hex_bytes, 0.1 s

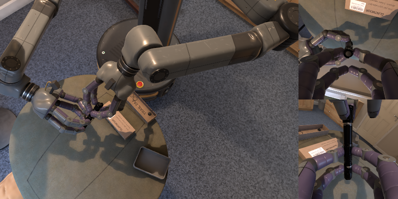R -143 793 243, 85 37 -36, -16 -48 -86, 11, tips 22 -15 175, 22 15 175, -22 16 175, -22 -18 175. L -97 702 261, -50 79 -34, 74 19 -64, 16, tips 22 18 176, 22 -17 176, -22 -7 172, -22 9 173. Camera 894, 9 92 39, 100 -10 0

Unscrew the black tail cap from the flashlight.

800800800800800800FFC80080080080080080080080080080080080080483A80480180D554FE380080D8018008008008007F3800800815805
